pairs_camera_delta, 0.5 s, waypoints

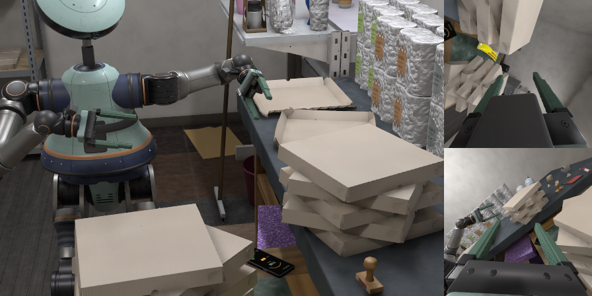R -252 -45 1916, 99 11 4, -8 91 -42, 76. L 118 -123 2059, 24 64 -74, 44 -74 -50, 66. Camera 979, -3 -92 -39

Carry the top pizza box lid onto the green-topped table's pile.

R: position x=+95 y=+67 z=-21 rotation rx=+29.5 ry=+14.3 rz=-4.0 | L: position x=+28 y=+68 z=+2 rotation rx=-5.5 ry=+4.7 rz=-18.3
